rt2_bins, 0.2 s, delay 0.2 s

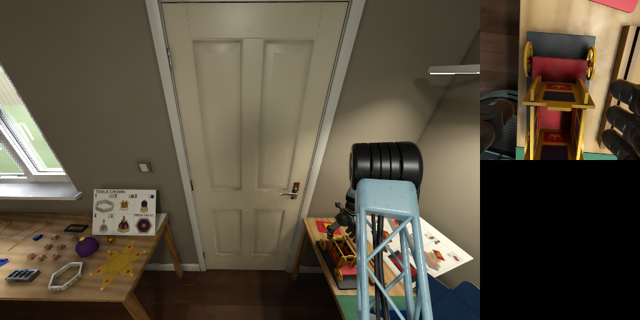R 727 -159 168, 1 -1 -100, 30 -95 1, 98, tips 0 -61 176, 30 59 178, 0 60 178, -30 59 178. Base. Camera 27 226 941, 85 23 -47, 25 -97 0

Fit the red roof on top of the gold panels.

0 148 127 130 128 127 158 137 128 129 128 128 123 128 128 122 128 128 123 128 128 128 128
